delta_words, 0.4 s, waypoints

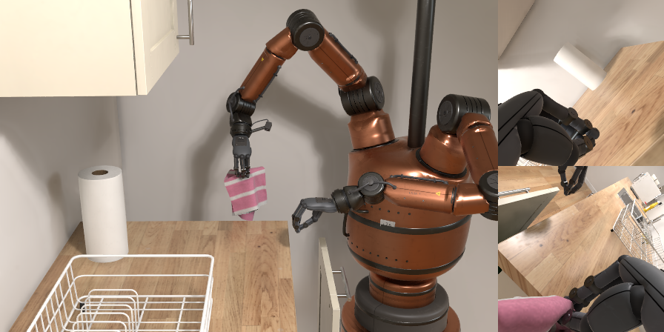R -20 657 1808, 1 100 -1, -3 -1 -100, 1, tips 13 24 104, 19 38 104, 6 38 106, -10 38 102. L 121 707 1540, -50 87 0, 87 50 0, 0, tips 11 -38 102, 19 -41 105, 3 -42 105, -10 -42 102. Camera 1694, 0 33 94, 100 1 0

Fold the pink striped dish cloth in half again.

R right 3 down 74 near 7 tipaway 7 close 1t502521493i497490495m498494497r500500500 Lt500500500i500501500m500500500r500500500
